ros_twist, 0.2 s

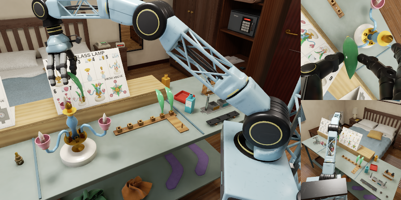R 871 -118 1220, -20 6 -98, -9 99 8, 28, tips 0 -27 175, 30 95 176, 0 24 177, -30 94 176. Base. Camera 283 652 1651, 22 -81 -54, -96 -27 1

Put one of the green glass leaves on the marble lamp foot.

twist: {linear: {x: 0.093, y: 0.266, z: 0.015}, angular: {x: 0.04, y: 0.03, z: 0.44}}
gripper: {position: 0.013}
thumb: {thumb_x: 0.000, thumb_y: 0.000, thumb_z: 0.000}
index: {index_x: 0.000, index_y: 0.000, index_z: 0.000}
middle: {middle_x: 0.000, middle_y: 0.000, middle_z: 0.000}
ring: {ring_x: 0.000, ring_y: 0.000, ring_z: 0.000}
cmd_vel: {linear: {x: 0.000, y: 0.000}, angular: {z: 0.00}}
